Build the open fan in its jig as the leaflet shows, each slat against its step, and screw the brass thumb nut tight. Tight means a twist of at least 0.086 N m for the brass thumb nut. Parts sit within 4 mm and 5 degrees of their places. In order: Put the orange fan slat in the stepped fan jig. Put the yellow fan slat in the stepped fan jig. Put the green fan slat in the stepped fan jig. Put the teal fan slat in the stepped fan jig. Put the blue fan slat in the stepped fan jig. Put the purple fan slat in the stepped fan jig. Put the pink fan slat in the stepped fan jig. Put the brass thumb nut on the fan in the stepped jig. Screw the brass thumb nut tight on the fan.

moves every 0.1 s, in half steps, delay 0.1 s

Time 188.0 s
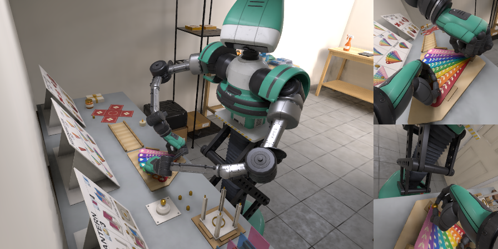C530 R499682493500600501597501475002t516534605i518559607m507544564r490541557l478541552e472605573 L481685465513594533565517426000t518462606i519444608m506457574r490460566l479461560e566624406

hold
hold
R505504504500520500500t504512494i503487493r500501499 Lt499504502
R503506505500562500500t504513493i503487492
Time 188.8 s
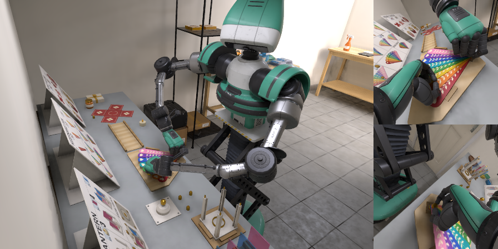C530 R498682494499600501559501419003t517534605i518559607m507545563r490543556l478542551e478603589 L481685465513594533565517426000t517463606i519444608m506457574r490460566l479461560e566624406

R507506504498600499500
R506506502498598499500
R506506500498598499500
R504506499498598499500
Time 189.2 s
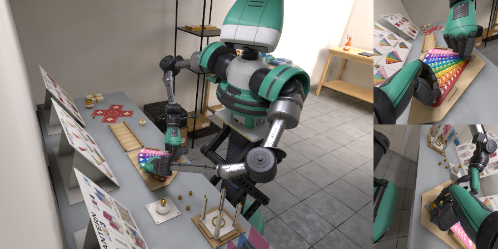C530 R497682495500600502491502400003t517534605i518559607m507545563r490543556l478542551e485607597 L481685465513594533565517426000t517462606i519444608m506457574r490460566l479461560e566624406

R503504497498578499500
R504504495498540501500
hold
hold
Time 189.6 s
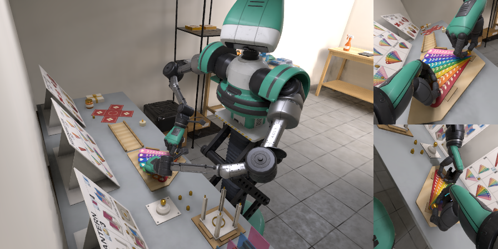C530 R497682495500600500449500414003t517534605i518559607m507545563r490543556l478542551e488613596 L481685465512594533565517426000t517462606i519444608m506457574r490460566l479461560e566624406

hold
R502502499t501507497i501492496
R500500500t500499500i500499500 Lt500502502
Ri500501500
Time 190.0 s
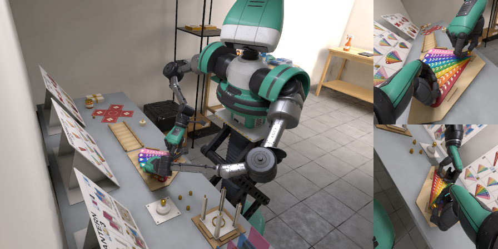C530 R497682495500600500449500414003t517534605i518559608m507545563r490543556l478542551e488613596 L481685465513594533565517426000t517462606i519444608m506457574r490460566l479461560e566624406

R501498498t500498501i500502500
Rt500498500i500502500 Lt500503503
R500496500t500497500i500503500
R500496500t500495500i499505500m500499504r500500503l501498502
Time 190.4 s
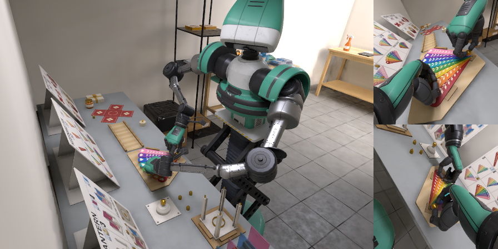C530 R497682495500600500449500414007t517531606i518562608m507545563r490543556l478542551e488613596 L481685465512594533565517426000t518462606i519444608m506457574r490460566l479461560e566624406

R500496500m500499507r500499504l500499503
Rt500499501m500498507r500498507l501498506
R500498500m500500506l500499504
Rm500500504r500501503 Lt499504502
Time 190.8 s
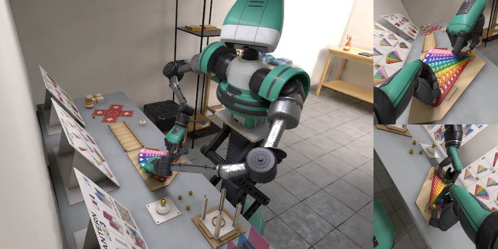C530 R497681495500600500449500414011t517528607i517566608m507543571r490541563l479540556e488613596 L481685465512594533565517426000t518462606i519444608m506457574r490460566l479461560e566624406

Rm500501503r500500502l500500502
Rr500500502
R500500500500498500500r500499503
R500500500500494500500r500499501l500500501
R500498500500492500500r500499501
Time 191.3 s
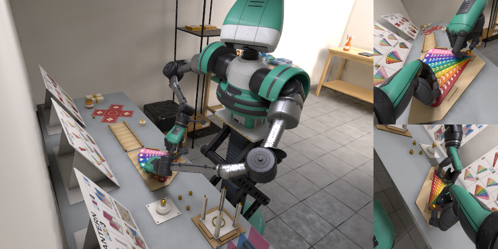C530 R497681495500600500450500413012t517528607i517566608m507544574r490541566l478540558e488612596 L481685465513594533565517426000t518462606i519444608m506457574r490460566l479461560e566624406

R500498500500488500500
R501498498500474500500l501500501
R498496499500458500500
R500496500502440501500
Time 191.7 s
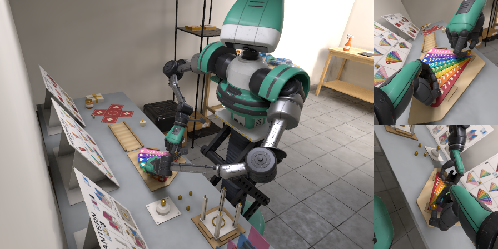C530 R497681495500600500464500407012t517528607i517566608m507544574r490540566l479540559e487609598 L481685465512594533565517426000t517462606i519444608m506457574r490460566l479461560e566624406

R502494501502426501500e479458494
R501494498500420500500
R499496498501420498500
R501498496501420498500
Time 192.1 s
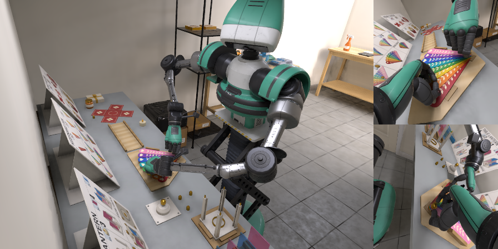C530 R498680495499600501516501401012t517528607i517566608m507544574r490540566l479540560e482602595 L481685465512594533565517426000t517462606i519444608m506457574r490460566l479461560e566624406

R501500496501416498500
R503500497501408498500
R505502497501400498500
R505504497501392498500
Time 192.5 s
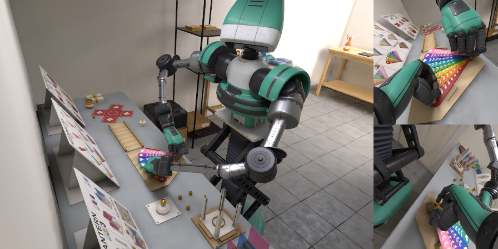C530 R498680494499600500572501430012t517528607i517566608m507544574r490540566l479540560e476603584 L481685465513594533565517426000t517462606i519444608m506457574r490460566l479461560e566624406

R506508500502388499500e470516402
R506510500502388499500e474512395
R504508499504400499500e483512406
R502504499504440501500e492506441
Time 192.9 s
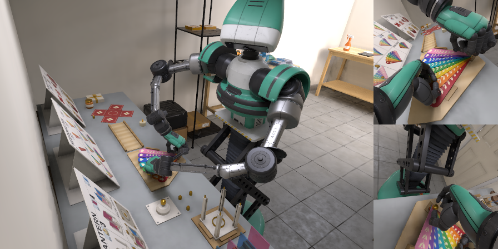C530 R499681494500600499600500503012t517528607i517566608m507544574r490540566l479540560e471606565 L481685465513594533565517426000t518462606i519444608m506457574r490460566l479461560e566624406

hold
hold
Rt500501500i500499500
Rt501505500i501495500
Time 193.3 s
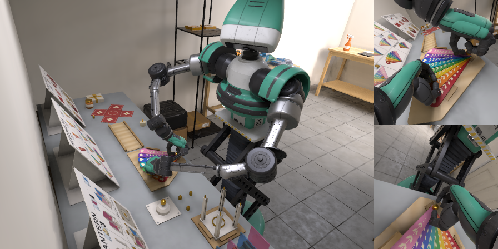C530 R499682494500600500598500520012t517528607i517566608m507544574r490540566l479540560e471606562 L481685465513594533565517426000t517462606i519444608m506457574r490460566l479461560e566624406

R501500498500504500500
Ri501495500
R501500498501504498500t500498499i500495500
R502500499501506498500i500495500
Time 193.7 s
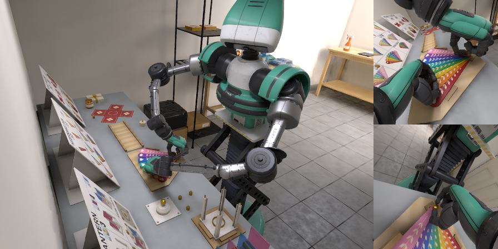C530 R499682494500600500598500518006t518531607i518560608m507544574r490540566l479540560e471606562 L481685465513594533565517426000t518462606i519444608m506457574r490460566l479461560e566624406

R502500501500508500500i501495500
R498502499499536502500t501505498i501497498r500500499
R496504499499576502500t501513495i502492494m500500497r500500497l500500498
R498506501498600499500t502518492i503487491
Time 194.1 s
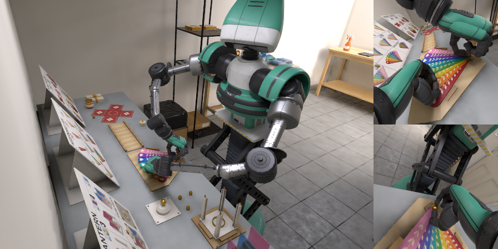C530 R499682493499600501600501498005t518531606i519557608m507544574r490540566l479540559e472606569 L481685465512594533565517426000t517462606i519444608m506457574r490460566l479461560e566624406

R497508503498606499500i503486491m500500497r500500497l501500497 Lt499503503
R499508504498606499500t502517492i504484491m500500497r500500497
R499508504500606500500t502516492m500500497r500500497l501500498
R501506504500606500500m500500497r500500497l500500498
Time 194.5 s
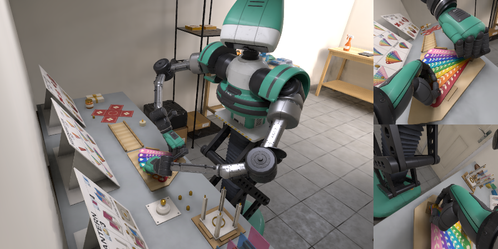C530 R498682493499600501570501429003t518533606i518558607m507544569r490540562l479540556e478604587 L481685465512594533565517426000t517462606i519444608m506457574r490460566l479461560e566624406

R502508507498604501500m500500497r500500497l500500498
R505508505498602501500
R507506504499604498500m500500497r500501498l500501498
R505506504499606498500
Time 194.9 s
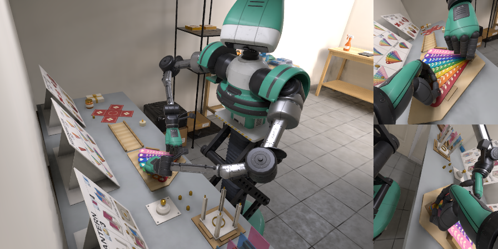C530 R497682494499600501502501400003t518533606i518558608m507544566r490540559l479540554e485607596 L481685465513594533565517426000t517462606i519444608m506457574r490460566l479461560e566624406

R503508503499602498500
R504506501498572499500i504483490m500501498r499501498l500501498
R504506499500532500500
R502506499502508501500 L500504500t500504502
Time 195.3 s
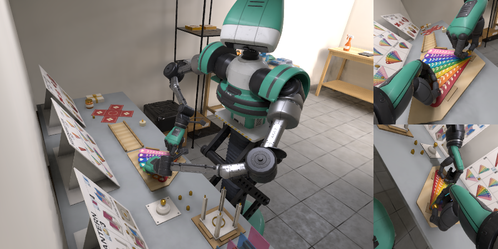C530 R497682495501600499445500417003t517533606i518558608m507545563r490541557l478541552e489615596 L481685465512594533565517426000t517462606i519444608m506457574r490460566l479461560e566624406

Ri504483489r500502499
Rt502514493i504484491r500501500 L500506500
R504504499502498501500t501506497i502492496
R502504501502494501500t500499500i500499500r500499500 L502506499
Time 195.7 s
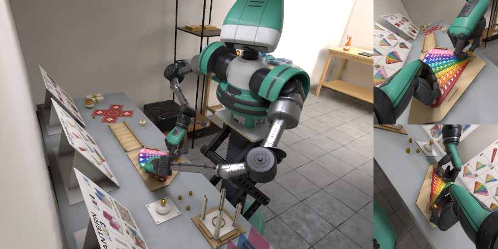C530 R497682495500600500444500417003t517533606i518558608m507545563r490542556l478542551e489616596 L481685465513594533565517426000t518463606i519444608m506457574r490460566l479461560e566624406

R502502501502492501500i500501500r500499500 Lt499503502
R502502501502490501500t500498501i500502500
R502500501502478501500t500497500i500502500
R500498500500462500500t500495501i500503499
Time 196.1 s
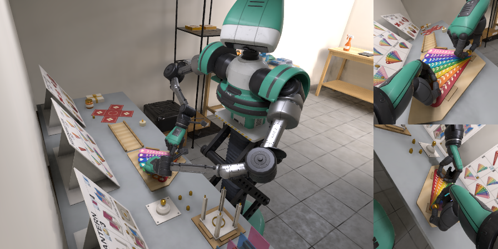C530 R498683495500600501450500414006t517531607i518561608m507545563r490541556l478542551e488614596 L481685465513594533565517426000t518462606i519444608m506457574r490460566l479461560e566624406

R498494499500444500500t500496500i499506499m500499505r500499502l500499504 L502506501
R501492498502428499500t500499500m500499506r500499506l500499503
R501492498502420499500i499503500m500500506r500499505l501498506e474458490
R499494498500418500500m499500506l501499504e463452477 Lt499503502
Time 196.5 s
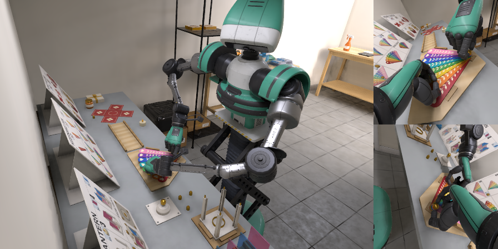C530 R498681495500600502492502400012t517527607i517566608m507544568r490540560l478541554e485606597 L481685465512594533565517426000t518462606i519444608m506457574r490460566l479461560e566624406

R497496497498418499500m499500505r500501504l500500503e459452463
R497498497501420498500m500499504l500500502
R499498498501416498500m500500502r500501503
R502500499502412499500r500500502 Lt498503502
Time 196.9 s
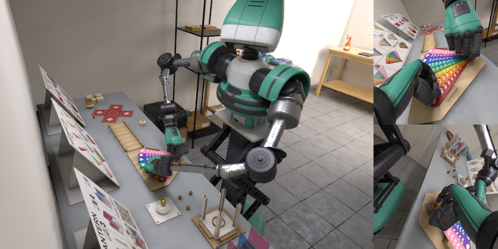C530 R498681494499600501549501413012t517528607i517567608m506543573r490541564l478540558e477600588 L481685465513594533565517426000t518462606i519444608m506457574r490460566l479461560e566624406

R503498497502406499500l500500501
R505498497502394499500
R505498497502386499500e472512401
R505498497502382499500
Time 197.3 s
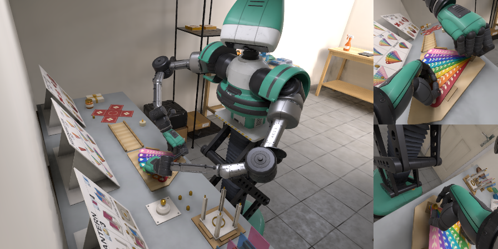C530 R499681494499600500594501467012t517528607i517567608m506544574r490540566l478540559e472603572 L481685465513594533565517426000t517462606i519444608m506457574r490460566l479461560e566624406

R504498499504382499500e483504391
R504498501504382499500
R503500503504382501500e498496399
R502504501504382501500 Lt499503503
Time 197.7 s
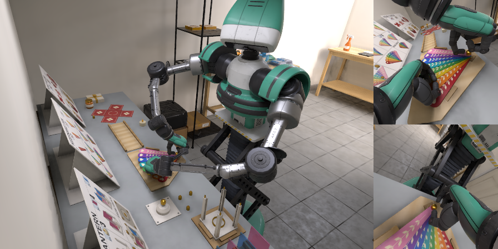C530 R500680494500600500587500550012t517528607i517567608m506544574r490540566l478540559e469603551 L481685465513594533565517426000t517462605i519444608m506457574r490460566l479461560e566624406

R502508501504382501500e508490415
R501508502504382501500e508486427
R499504502502404501500e507486448
R500502500502450501500
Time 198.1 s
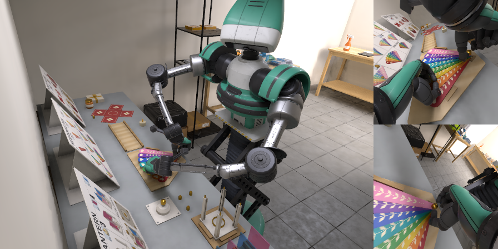C530 R500682494501600500520500598012t517528607i517567608m506544574r490540566l478540559e471601537 L481685465513594533565517426000t517462606i519444608m506457574r490460566l479461560e566624406

R498500499501484502500
hold
hold
R500500500500502500500t500505500i501495500
